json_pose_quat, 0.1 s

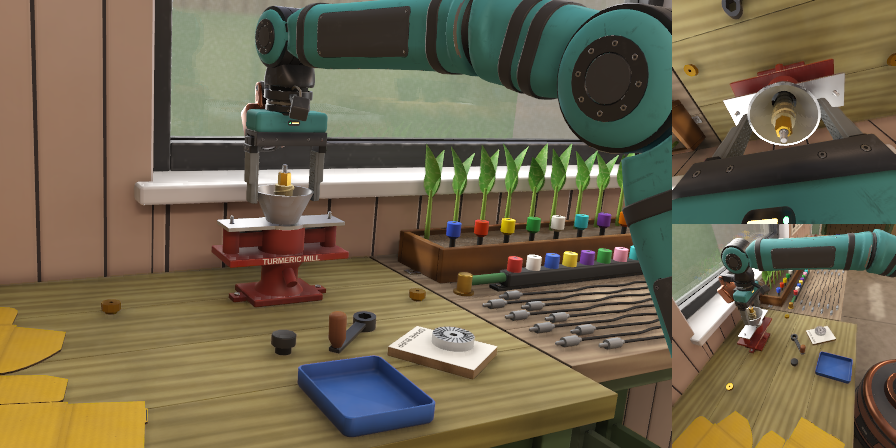R 853 248 160, 0 0 -100, -14 99 0, 89. Camera -184 552 372, 91 -34 -23, -34 -94 7
{"arm": {"position": [0.853, 0.248, 0.160], "rotation": [0.002, 0.070, -0.998, 0.001], "gripper": 0.089}}

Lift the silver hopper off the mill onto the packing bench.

{"arm": {"position": [0.853, 0.248, 0.172], "rotation": [0.001, 0.070, -0.998, 0.001], "gripper": 0.086}}
